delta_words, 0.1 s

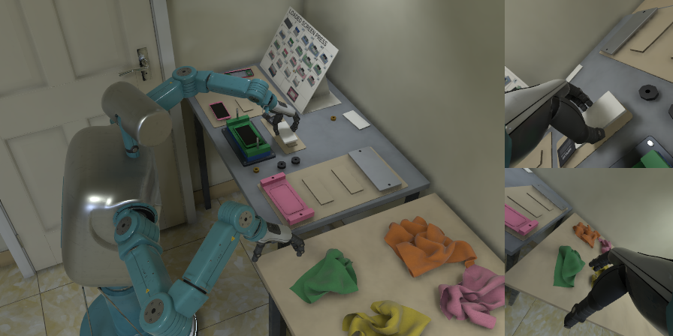R 40 1124 877, 0 100 0, 97 0 23, 96, tips 15 -12 123, 21 106 124, 4 106 125. L 96 1249 1560, -1 100 0, -94 -1 -35, 49, tips 15 -15 124, 21 -79 126, 4 -80 125. Base. Camera 1318, -2 68 73, 100 2 0

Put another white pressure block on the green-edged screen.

R right 0 tipaway 0 L left 31 up 11 tipleft 1 close 15t501489499i500506499m500503499
